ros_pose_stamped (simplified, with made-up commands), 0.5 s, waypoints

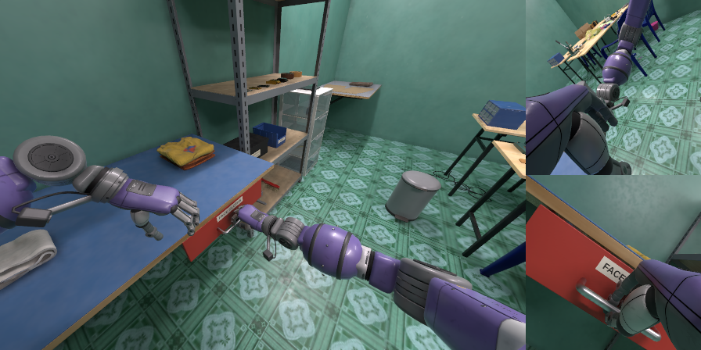R 627 -62 684, 49 37 -79, 64 47 61, 0, tips 16 46 122, 23 56 125, 4 54 124, -12 60 121. L 488 87 877, -1 -10 -99, 11 99 -11, 54, tips 15 -12 124, 22 -81 125, 4 -81 125, -13 -82 122. Base. Head -17 36. Camera 203 -26 1201, 78 -24 -58, -30 -95 0
right_pose: {position: {x: 0.6273, y: -0.0622, z: 0.6835}, orientation: {x: 0.424, y: 0.846, z: 0.289, w: 0.143}}
right_gripper: {position: 0.0000}
right_thumb: {thumb_x: 0.0158, thumb_y: 0.0459, thumb_z: 0.1221}
right_index: {index_x: 0.0231, index_y: 0.0558, index_z: 0.1249}
right_middle: {middle_x: 0.0042, middle_y: 0.0538, middle_z: 0.1244}
right_ring: {ring_x: -0.0124, ring_y: 0.0601, ring_z: 0.1212}
left_pose: {position: {x: 0.4883, y: 0.0875, z: 0.8768}, orientation: {x: -0.054, y: -0.997, z: 0.053, w: 0.004}}
left_gripper: {position: 0.0537}
left_thumb: {thumb_x: 0.0145, thumb_y: -0.0124, thumb_z: 0.1241}
left_index: {index_x: 0.0215, index_y: -0.0809, index_z: 0.1253}
left_middle: {middle_x: 0.0041, middle_y: -0.0814, middle_z: 0.1253}
left_ring: {ring_x: -0.0127, ring_y: -0.0819, ring_z: 0.1217}
base: {forward: 0.0000, left: 0.0000, turn_left: 0.000}
head: {pan: -0.301, tilt: 0.621}

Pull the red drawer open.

right_pose: {position: {x: 0.6089, y: -0.0756, z: 0.6888}, orientation: {x: 0.424, y: 0.845, z: 0.292, w: 0.145}}
right_thumb: {thumb_x: 0.0205, thumb_y: 0.0774, thumb_z: 0.1023}
right_index: {index_x: 0.0191, index_y: 0.0318, index_z: 0.1129}
right_middle: {middle_x: 0.0048, middle_y: 0.0433, middle_z: 0.1186}
right_ring: {ring_x: -0.0114, ring_y: 0.0531, ring_z: 0.1192}
left_pose: {position: {x: 0.4874, y: 0.0874, z: 0.8774}, orientation: {x: -0.054, y: -0.997, z: 0.053, w: 0.004}}
left_gripper: {position: 0.0539}
left_thumb: {thumb_x: 0.0146, thumb_y: -0.0122, thumb_z: 0.1241}
left_index: {index_x: 0.0214, index_y: -0.0806, index_z: 0.1253}
left_middle: {middle_x: 0.0041, middle_y: -0.0807, middle_z: 0.1253}
left_ring: {ring_x: -0.0126, ring_y: -0.0821, ring_z: 0.1217}
base: {forward: 0.0001, left: 0.0002, turn_left: 0.000}
